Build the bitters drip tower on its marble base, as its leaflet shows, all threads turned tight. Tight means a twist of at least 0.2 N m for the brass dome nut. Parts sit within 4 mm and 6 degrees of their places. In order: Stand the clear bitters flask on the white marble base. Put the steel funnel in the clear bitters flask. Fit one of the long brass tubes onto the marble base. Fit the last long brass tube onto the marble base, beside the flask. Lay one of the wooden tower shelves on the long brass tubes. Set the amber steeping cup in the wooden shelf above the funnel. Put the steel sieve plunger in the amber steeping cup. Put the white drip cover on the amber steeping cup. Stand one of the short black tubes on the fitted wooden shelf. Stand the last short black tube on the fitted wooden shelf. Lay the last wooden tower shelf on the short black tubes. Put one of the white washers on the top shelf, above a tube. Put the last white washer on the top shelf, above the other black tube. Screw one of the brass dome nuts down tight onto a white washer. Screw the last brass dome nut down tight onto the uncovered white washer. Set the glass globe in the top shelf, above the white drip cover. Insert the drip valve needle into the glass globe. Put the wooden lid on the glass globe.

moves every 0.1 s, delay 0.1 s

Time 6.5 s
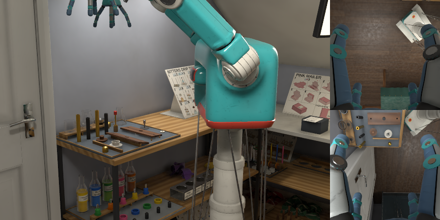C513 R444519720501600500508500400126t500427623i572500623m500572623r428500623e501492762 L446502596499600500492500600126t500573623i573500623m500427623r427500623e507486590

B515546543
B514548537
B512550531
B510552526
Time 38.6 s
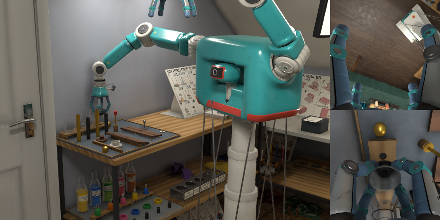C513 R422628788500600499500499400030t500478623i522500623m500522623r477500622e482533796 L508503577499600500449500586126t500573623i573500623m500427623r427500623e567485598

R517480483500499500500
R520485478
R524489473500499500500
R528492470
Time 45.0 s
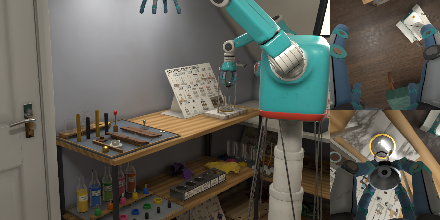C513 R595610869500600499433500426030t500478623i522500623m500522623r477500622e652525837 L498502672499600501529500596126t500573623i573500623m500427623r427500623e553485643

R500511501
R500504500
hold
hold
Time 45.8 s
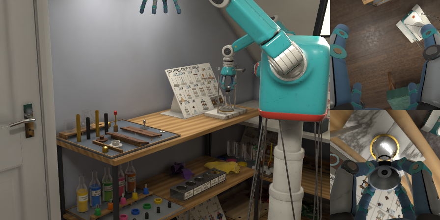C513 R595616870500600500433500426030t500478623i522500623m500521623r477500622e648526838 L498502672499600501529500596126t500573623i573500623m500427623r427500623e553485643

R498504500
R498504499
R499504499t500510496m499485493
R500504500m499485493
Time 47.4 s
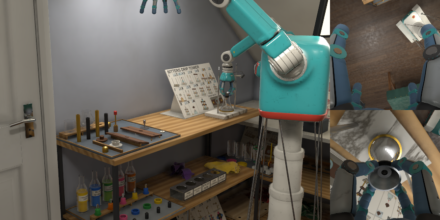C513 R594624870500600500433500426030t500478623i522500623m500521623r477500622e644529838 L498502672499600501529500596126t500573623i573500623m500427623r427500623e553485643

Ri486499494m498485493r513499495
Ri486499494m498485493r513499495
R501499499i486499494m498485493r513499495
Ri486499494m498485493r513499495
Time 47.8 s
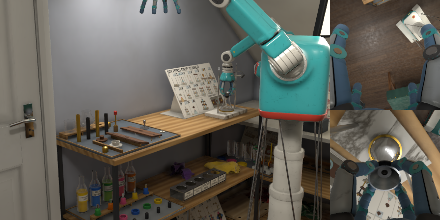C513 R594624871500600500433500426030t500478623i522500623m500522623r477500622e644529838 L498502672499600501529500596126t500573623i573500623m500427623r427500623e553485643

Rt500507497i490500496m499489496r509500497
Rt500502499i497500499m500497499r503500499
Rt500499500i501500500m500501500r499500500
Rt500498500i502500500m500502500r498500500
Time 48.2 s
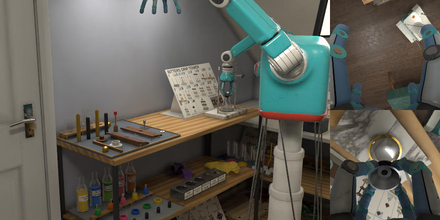C513 R594624870500600500433500426031t500477623i522500623m500522623r477500623e644529838 L498502672499600501529500596126t500573623i573500623m500427623r427500623e553485643

Rt500497500i503500500m500503500r497500500
Rt500496500i505500500m500505500r496500500
Rt500487500i514500500m500515500r488500500
Rt500490500i512500500m500513500
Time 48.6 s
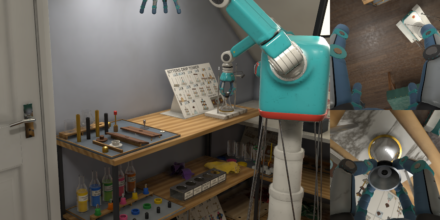C513 R594624870500600500433500426037t500474623i525500623m500525623r474500623e644529838 L498502672499600501529500596126t500573623i573500623m500427623r427500623e553485643

Ri508500500m500509500
Rt500498500m500503500
R500497499i501500500
R500491499
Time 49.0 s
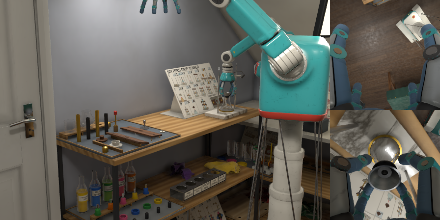C513 R594624870500600500433500426059t500464623i536500623m500537623r464500623e644529838 L498502672499600501529500596126t500573623i573500623m500427623r427500623e553485643

R501484499
R504475496
R508469492t500504500i495500500m500495500r505500500
R512471483t500511500i488500500m500488500r511500500
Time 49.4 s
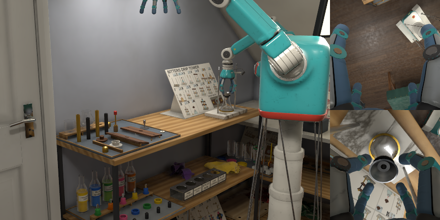C513 R594618870500600500433500426059t500464623i536500623m500537623r463500623e647527838 L498502672499600501529500596126t500573623i573500623m500427623r427500623e553485643

R517478475t500509500i491500500m500491500r509500500
R524488466t500503499i494500498m500494498r506500499
R527495460t500502500i497500500m500496500r502500500
R525498460i497500499m500497499r502500499
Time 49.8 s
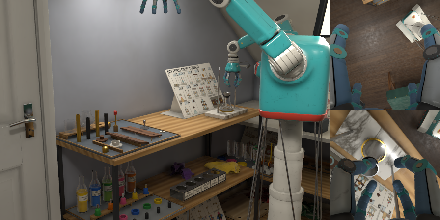C513 R601609859500600500433500426041t500473623i527500623m500527623r472500623e662524835 L498502672499600501529500596126t500573623i573500623m500427623r427500623e553485643

R519498463t500506499i492500498m500492498r508500498
R509499467499500500500t500500501i499500500m500499500r501500500
R498498471t500503499i495500499m500494499r506500499
R486498476t500498501i503500502m500503502r497500502
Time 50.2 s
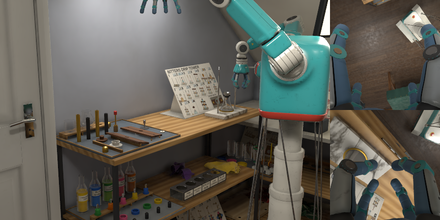C513 R608609843500600500433499426033t500476622i522500621m500522622r477500621e673525832 L498502672499600501529500596126t500573623i573500623m500427623r427500623e553485643

R476498480t500503499i497500499m500496499r503500499
R465498484t500499501i503500501m500503501r498500501
R456497488
R451497492e447492505
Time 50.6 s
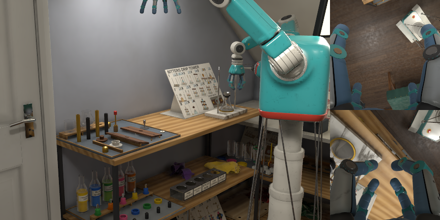C513 R598608834500600499433499426031t500476622i522500622m500521622r477500622e664524835 L498502672499600501529500596126t500573623i573500623m500427623r427500623e553485643

R448498494r499500501e446494502
R447497496e446496498
R449498496m500501500
R452496497500500501500
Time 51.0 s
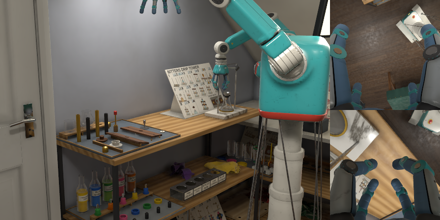C513 R576608832500600499433500426035t500475623i525500623m500524623r475500623e640522836 L498502672499600501529500596126t500573623i573500623m500427623r427500623e553485643

R459498497
R472498498
R484498498
R493498499
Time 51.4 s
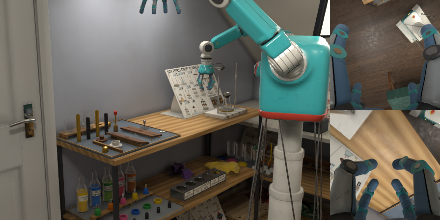C513 R558607831500600499433499426036t500475623i525500623m500525623r475500623e624523834 L497503672499600501529500596126t500573623i573500623m500427623r427500623e553485643

hold
hold
hold
hold
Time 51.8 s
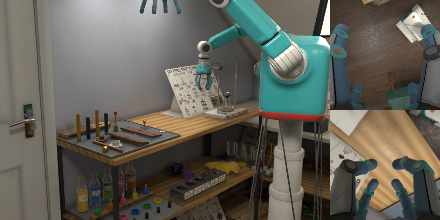C513 R556607831500600499433499426036t500475623i525500623m500525623r475500623e622523833 L498502672499600501529500596126t500573623i573500623m500427623r427500623e553485643

hold
R502498501
hold
hold
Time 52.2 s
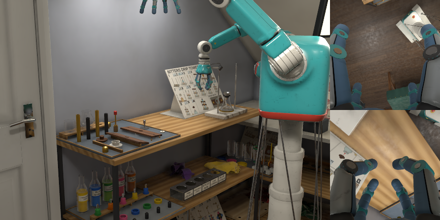C513 R556607831500600499433499426036t500475623i525500623m500525623r475500623e622523833 L498502672499600501529500596126t500573623i573500623m500427623r427500623e553486643

hold
B501500503
B504500511
B508500523
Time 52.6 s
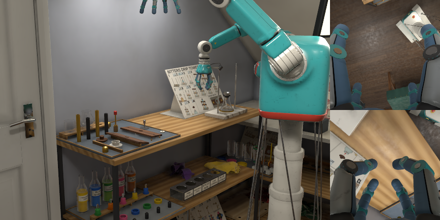C513 R556607831500600499433499426036t500475623i525500623m500525623r475500623e622523833 L498502672499600501529500596126t500573623i573500623m500427623r427500623e553486643

R500499499 B512501535
R499499498 L500499498 B516502545
B519503553
R498499499 B522505561
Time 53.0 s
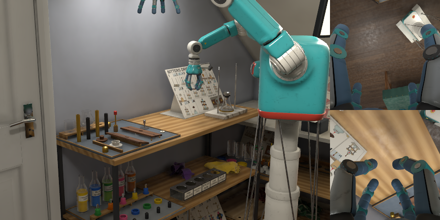C513 R539607825499600499440499420036t500475623i525500623m500525623r475500623e604523833 L496502661499600500520500598126t500573623i573500623m500427623r427500623e554485637

L500499499 B525507564
B528509560
B529511555
B529513556
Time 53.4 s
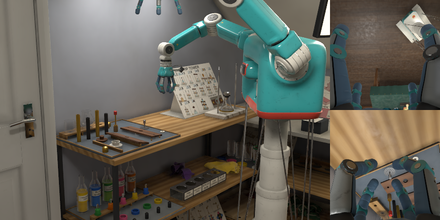C513 R500607803500600499460499408036t500475623i525500623m500525623r475500623e561523827 L497502634499600500497500600126t500573623i573500623m500427623r427500623e559485624

B529516555
B528518552
B527520549
R501499500 B525522544
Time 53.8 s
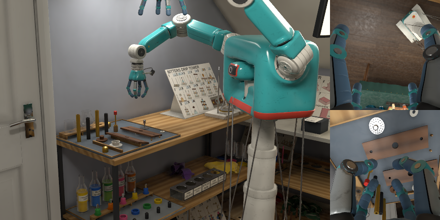C513 R466607774500600499482499402036t500475623i525500623m500525623r475500623e520523811 L501502609499600500474500597126t500573623i573500623m500427623r427500623e564485613

B522524537
B518526528
B515528518
B510529507
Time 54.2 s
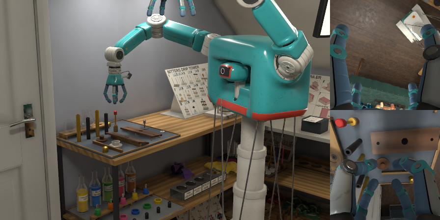C513 R443607746500600499500499400036t500475623i525500623m500525623r475500623e491523792 L508502589499600500457500590126t500573623i573500623m500427623r427500623e569485605

R501498502 L500498502 B505531497
B501531488
R503498503
hold
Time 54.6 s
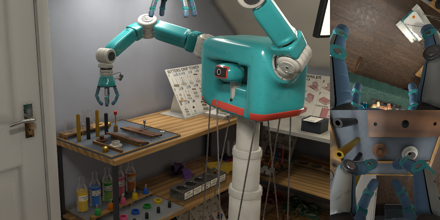C513 R438607739500600499504499400036t500475623i525500623m500525623r475500623e483523787 L507502585499600500454500589126t500573623i573500623m500427623r427500623e568485603

hold
hold
R501498500
hold
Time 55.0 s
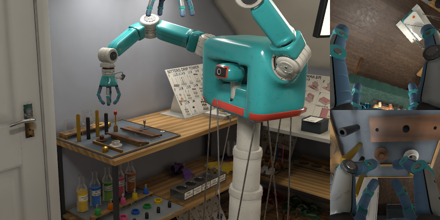C513 R439607741500600499502499400036t500475623i525500623m500525623r475500623e485523789 L506502586499600500455500589126t500573623i573500623m500427623r427500623e567486603

hold
hold
R496497504 B500500500
R490494509
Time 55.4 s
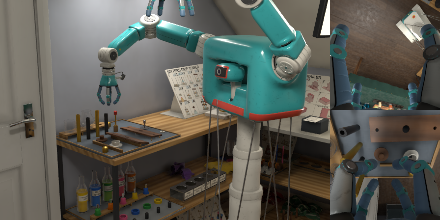C513 R439607741500600499502499400036t500475623i525500623m500525623r475500623e485523789 L506502586499600500455500589126t500573623i573500623m500427623r427500623e566486603

R481492515
R477489516 L504498500
R479489516500499500500 L507497500
R481494516
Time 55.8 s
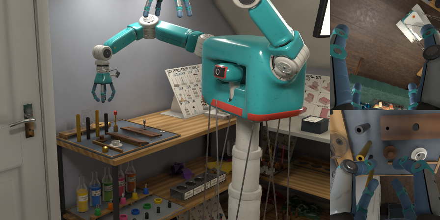C513 R431604747500600499502499400036t500475623i525500623m500525623r475500623e485524789 L505503586499600500456500590126t500573623i573500623m500427623r427500623e566485603

R483502515 L499499501
R486507512
R491512510 L500499501
R495515508500501501500 L501498502
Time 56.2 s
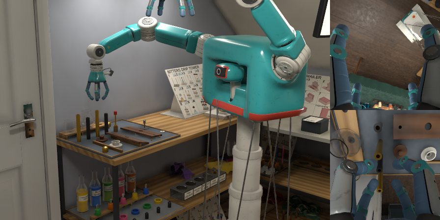C513 R423605753501600499503499400036t500475623i525500623m500525623r475500623e483527787 L506502586499600500455500589126t500573623i573500623m500427623r427500623e567485603

R498516505
R499514502
R500508500
hold
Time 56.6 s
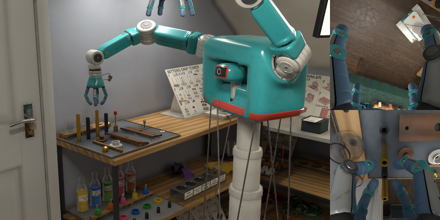C513 R422612755500600499503499400036t500475623i525500623m500525623r475500623e481531786 L506502586499600500455500589126t500573623i573500623m500427623r427500623e566486603

R502498501
hold
R501500501
R501505501
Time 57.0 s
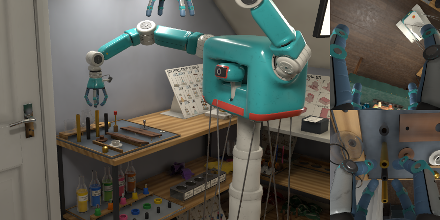C513 R422612755500600499503499400036t500475623i525500623m500525623r475500623e481531786 L506502586499600500455500589126t500573623i573500623m500427623r427500623e566486603

R502512502501500500500
R502519502
R501524501t500505500i497500500m500496500r505500500
R501520501500499500500i496500500
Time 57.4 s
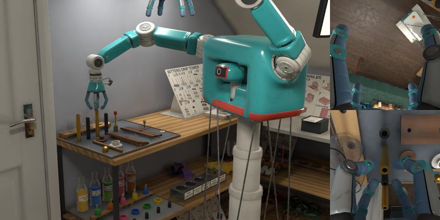C513 R422618756500600500502500400036t500475623i525500623m500525623r475500623e481533785 L506502586499600500455500589126t500573623i573500623m500427623r427500623e566486603

R501512501t500506500m500495500r505500500
R501505500t500506500i496500500m500495500r506500500
Rt500505500i496500500m500495500r506500500
Rt500506500i496500500m500495500r506500500
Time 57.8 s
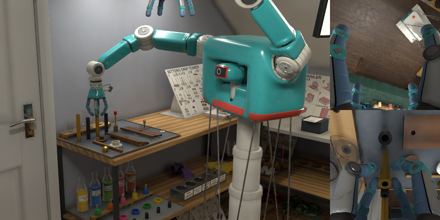C513 R422625756501600500503500400025t500481623i521500623m500520623r481500623e480537784 L506502586499600500455500589126t500573623i573500623m500427623r427500623e566486603

Rt500506500i496500500m500495500r506500500
Rt500506500i496500500m500495500r506500500
Rt500502500i496500501m500499500r506500500
Rt500500499i495500500
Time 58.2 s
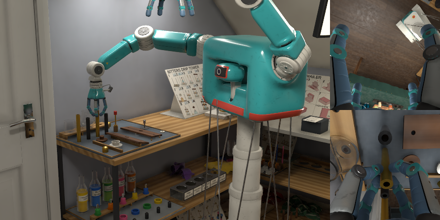C513 R422625756500600500503500400015t500487624i517500623m500516624r487500624e480537784 L506502586499600500455500589126t500573623i573500623m500427623r427500623e566486603

Rt500505498i496500498m500494497r506500497
Rt500509495i490500494m500487494r511500493
Rt500510495i488500493m500486493r513500492
hold
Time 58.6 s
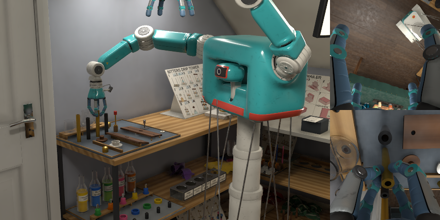C513 R422625756500600500503500400012t500490623i516500623m500516623r490500624e480537784 L506502586499600500455500589126t500573623i573500623m500427623r427500623e566486603

R501497500r510500495
R501491500t500507497m500486494
R501482500
R504469499
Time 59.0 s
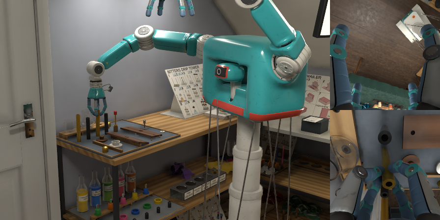C513 R422623756500600500503500400011t500490623i516500623m500515623r490500623e480536784 L506502586499600500455500589126t500573623i573500623m500427623r427500623e566486603

R509458497
R515451494500499500500e512471511
R520449492
R522448491500499500500i488501494m501486493r510501495
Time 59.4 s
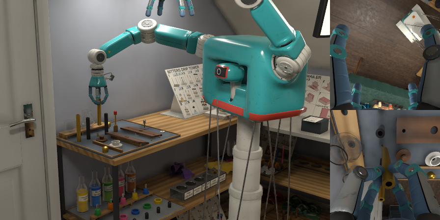C513 R426608754500600500504500400011t500490623i516500623m500515624r490500623e484527788 L506502586499600500455500589126t500573623i573500623m500427623r427500623e566486604

R522449492500499500500t500508495i487501493m501485492r510501494
R521451493t500509495i485501492m501483491r512501493
R518457493500499499500t500510494i484501491m501482490r513501492
R513469494t500510494i483501491m501481489r514501492
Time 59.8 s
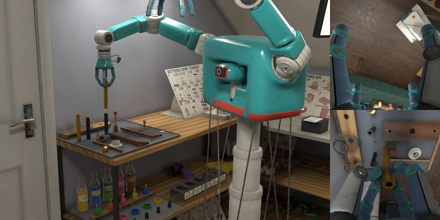C513 R434586750500600500505500400011t500491623i516500623m500515624r491500623e490518794 L506502586499600500455500589126t500573623i573500623m500427623r427500623e566486604

R508482497t500507496i488501494m501486492r508501495
R504491499i488501495m502486493r508501496
Ri488501494m502486493r508501496
Ri488501494m502485493r508501496
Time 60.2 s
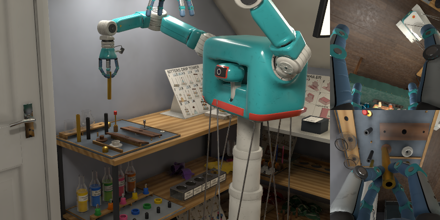C513 R438577748501600500506500400011t500491623i516500623m500515623r490500623e492515795 L506502586499600500455500589126t500573623i573500623m500427623r427500623e566486604

Ri487501494m502485493r508501496
Ri487501494m502485493r508501496
Ri487501494m502485492r508501496
Ri487501494m502485492r508502496
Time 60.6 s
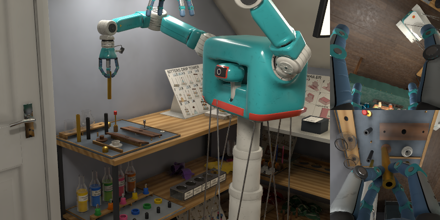C513 R438577748501600500506500400011t500491623i516500623m500515624r490500623e492515795 L506502586499600500455500589126t500573623i573500623m500427623r427500623e566486604

R501499500i487502494m502485492r508502496
Ri487502494m502485492r508502496
Ri487502493m502485491r508502496
Ri487502493m502484491r508502496
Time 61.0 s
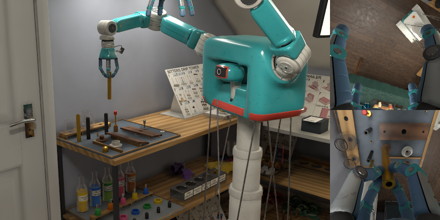C513 R438577748501600500506500400011t500491623i516500623m500515623r490500623e492515795 L506502586499600500455500589126t500573623i573500623m500427623r427500623e566486604

Ri487502493m502485491r507502496
Rt501507496i487502493m502485492r507502496 B499500497
Ri487502494m502484492r507502497 B496500489
Rt501507496i487502493m502484492r507502496 B493500479
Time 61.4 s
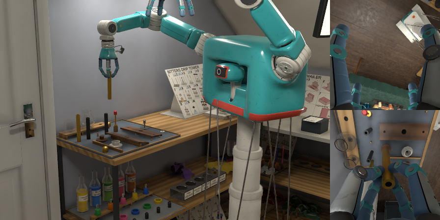C513 R438577749501600500506500400011t500490623i516500623m500515623r490500623e493515795 L505502586499600500456500590126t500573623i573500623m500427623r427500623e566486604

Ri487502494m502484492r507502497 B490500470
R502498502i487502494m502484492r507502497 B486499461
Ri487502494m502484492r507502497 L500499501 B483497452
R501499501i487502494m503484492r507502497 B481496442
